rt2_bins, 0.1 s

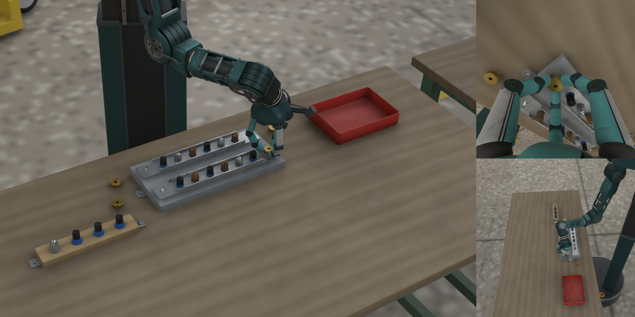R 278 305 43, 1 0 -100, 73 -68 0, 18, tips 0 -17 151, 16 9 151, -15 9 151. Base. Camera 1784 60 1229, -77 9 -63, 8 100 4

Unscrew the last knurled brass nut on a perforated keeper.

0 128 128 128 127 129 132 246 128 123 130 134 132 131 122 132 131 128 128 128
